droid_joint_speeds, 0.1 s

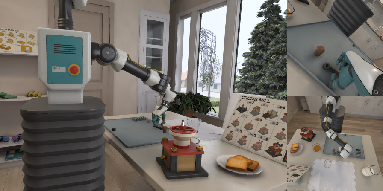R joints -2 66 65 98 -101 -131, 228 -579 773, 0 1 -100, -29 96 1, 17, tips 16 24 107, 17 69 108, 6 44 74, -10 40 66, -21 39 59. Torso joints 327. Base. Camera -980 -33 1143, 94 -33 -12, -33 -94 3

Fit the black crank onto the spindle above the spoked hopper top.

[0.20, -0.18, -0.20, -0.26, -0.09, -0.11, 0.86, 0.000, 0.000, 0.000, 0.001, -0.012, 0.000, 0.000, 0.000, 0.000, 0.000, 0.000, 0.000, 0.000, 0.000, 0.000, 0.000, 0.000, 0.000, 0.00]
